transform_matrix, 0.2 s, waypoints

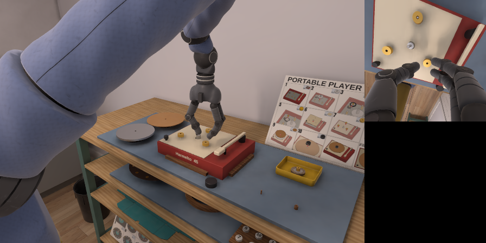R 701 -176 123, 0 1 -100, 25 -97 -1, 26, tips 0 -25 176, 15 23 178, -15 24 178. Base. Camera 29 -657 506, 69 61 -39, 65 -76 -3
matrix: 0.968 0.250 -0.005 0.701 0.250 -0.968 0.007 -0.176 -0.003 -0.008 -1.000 0.123; gripper: 0.026; thumb: 0.000 -0.025 0.176; index: 0.015 0.023 0.178; middle: -0.015 0.024 0.178
base: 0.000 0.000 0.000

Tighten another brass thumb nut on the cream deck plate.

matrix: 0.847 0.532 -0.006 0.696 0.532 -0.847 0.005 -0.179 -0.003 -0.008 -1.000 0.112; thumb: 0.000 -0.024 0.176
